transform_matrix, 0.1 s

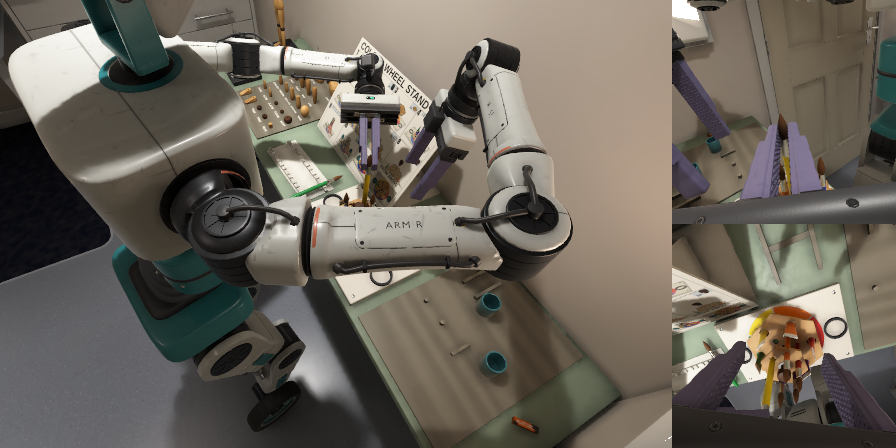R 453 -195 237, -20 17 -96, -64 -77 0, 90. L 389 -119 253, -65 -73 -21, -75 66 -1, 10. Base. Camera -13 -482 787, 38 44 -82, 77 -63 2
right matrix: 0.741 -0.641 -0.200 0.453 -0.618 -0.767 0.169 -0.195 -0.262 -0.002 -0.965 0.237; gripper: 0.090
left matrix: -0.142 -0.748 -0.649 0.389 -0.151 0.664 -0.732 -0.119 0.978 -0.005 -0.207 0.253; gripper: 0.010
base: 0.000 0.000 0.000

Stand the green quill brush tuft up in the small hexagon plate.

left matrix: -0.141 -0.748 -0.649 0.389 -0.153 0.664 -0.732 -0.119 0.978 -0.004 -0.208 0.238; gripper: 0.000
